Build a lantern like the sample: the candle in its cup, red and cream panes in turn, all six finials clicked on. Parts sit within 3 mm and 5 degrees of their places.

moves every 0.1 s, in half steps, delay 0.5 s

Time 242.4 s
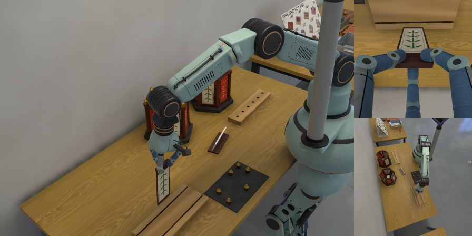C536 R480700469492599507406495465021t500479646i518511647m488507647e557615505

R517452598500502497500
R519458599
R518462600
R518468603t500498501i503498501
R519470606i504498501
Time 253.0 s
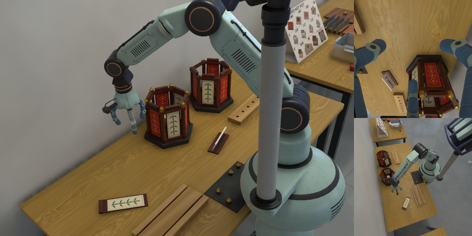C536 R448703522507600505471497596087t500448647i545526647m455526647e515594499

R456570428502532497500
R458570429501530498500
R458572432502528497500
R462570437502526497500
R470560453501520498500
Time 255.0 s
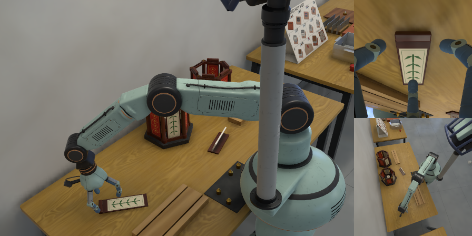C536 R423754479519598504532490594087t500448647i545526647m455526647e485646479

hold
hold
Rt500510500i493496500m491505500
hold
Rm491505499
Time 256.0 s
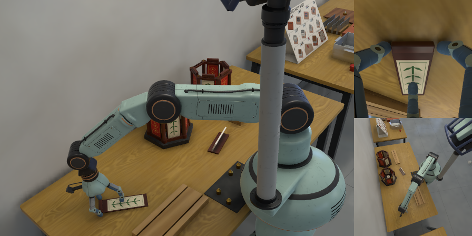C536 R423760479518598504532490594083t500457647i539523646m448530647e484651479

Rm492505497
Rt500501500m492505497
hold
Rt500502500m496502499
Rm496502499
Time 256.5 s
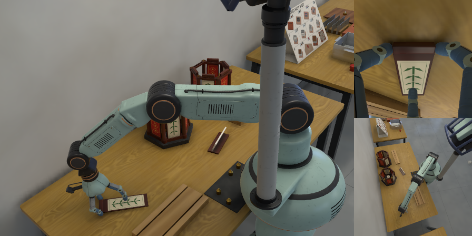C536 R423760479518598504532490594090t500459646i537522647m435537644e484651479

Rt500503499
R502502501t500504499m497502499
Rt500505499m497502499
Rt500505499m497502499
Rt500505498m497502498
Rm497502498
Rm497502499
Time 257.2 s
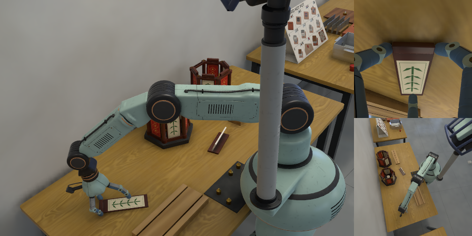C536 R423760479519598504532490594099t500459647i536522647m424544641e484651479

R502490501500500497500
R503470502t500505500m498501500
R504450501499500494500m497501498
R510438500500500493500
R513436502500500493500
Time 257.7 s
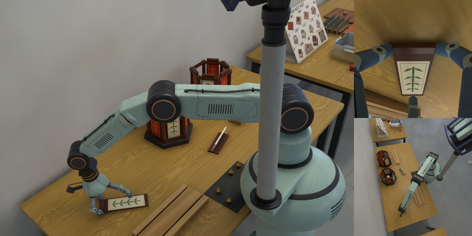C536 R423760479518598504532490594101t500460646i536522647m419547639e484651479

R518436503500500493500
R524438505500500493500
R529440504502500494500
R534442505502500494500
R538446506500500493500
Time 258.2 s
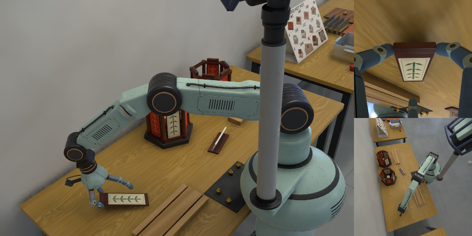C536 R425749480522597504532489594104t500461646i537523647m415549637e485644479

R543450509500500493500
R547454510502500491500
R551458508502500491500
R554462508500500493500
R548464509502500494500
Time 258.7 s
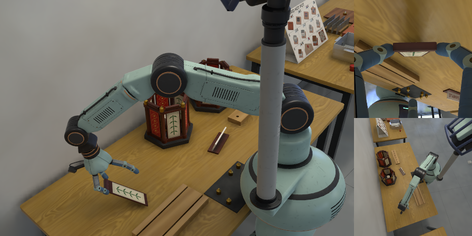C536 R433733481527596505531486594105t500461646i537523647m415549636e489629480

R541464508502500494500
R526462505
R510458503500500497500
R504456501498500506500
R504454501496500519500
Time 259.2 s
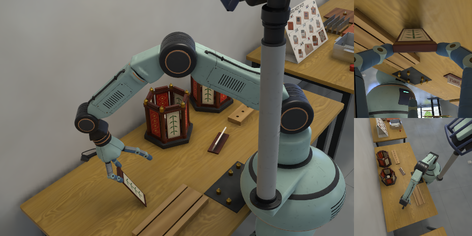C536 R446721483533594506530484594105t500461646i537523647m415549636e496614481

R506452502495500531500
R506452502494500535500
R506454502494500535500
R506454502493502537500
R506454502494502538500
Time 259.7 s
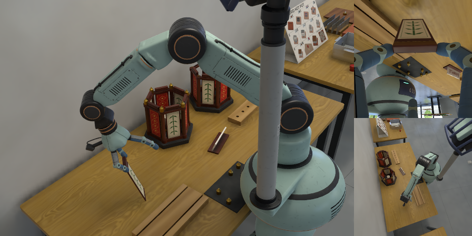C536 R451710484531595505530485594105t500461646i537523647m415549636e503604482

R508456503495500536500
R506454505493502532500
R507452508495508526500
R506444512498516516500
R505434516500526507500
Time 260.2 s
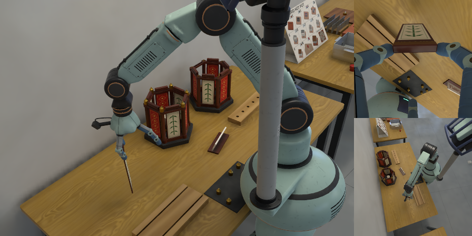C536 R452698484498600499533501594105t500461646i537523647m415549636e521585484

R507428520500532500500
R509426522498534499500
R507432520500532500500
R507448518501526498500
R502466511501516498500
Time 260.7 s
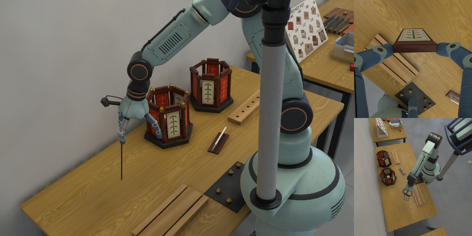C536 R453684487474597498540513591105t500461646i537524647m415549636e540575485

hold
R499498502500502500500
R500500500
hold
B500499500
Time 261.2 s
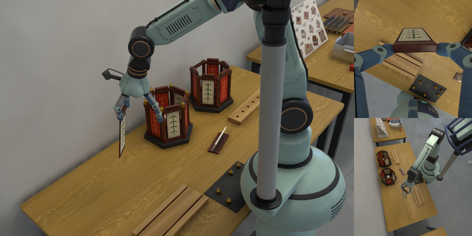C536 R455667492475597505563513577104t500461646i537524647m415549636e550571485

B500497500
B500493500
B500489500
B499486500
B499483500
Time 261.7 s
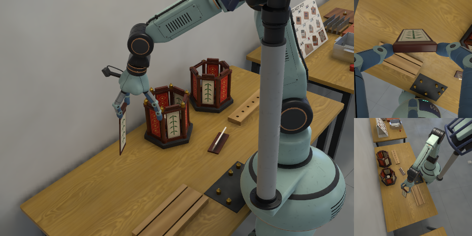C536 R455666492475597506565512575104t500461646i537524647m415549636e551571485

B500480500
B500477500
B499474499
B499471499
B499469500
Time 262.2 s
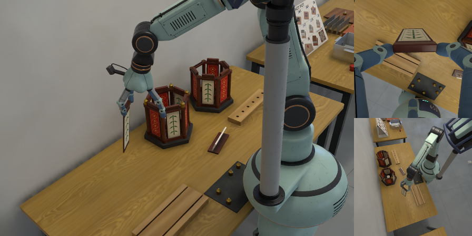C536 R459666496475597506565512575104t500461646i537524647m415549636e554571488

B499467500
B499465500
B499464500
B499463500
B499462499
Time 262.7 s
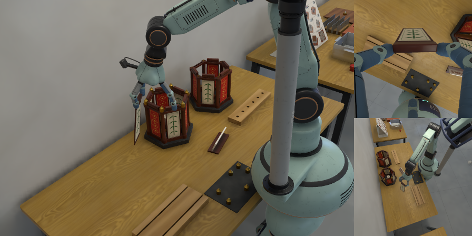C536 R468666506475597506565512575104t500461646i537524647m415549636e562571498

B499462499
B499461500
B499461500
B499462500
B499462499
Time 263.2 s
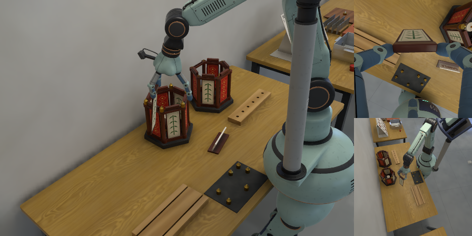C536 R481666521475597506565512575104t500461646i537524647m415549636e575571512

B499463499
B499465500
B499467500
B500469500
B500471500
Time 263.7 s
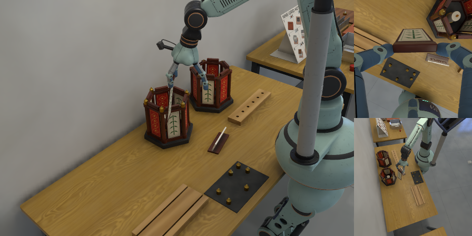C536 R495666537475597506565512575104t500461646i537524647m415549636e590571527

B499473500
B499475499
B499478499
B500482500
B500485500
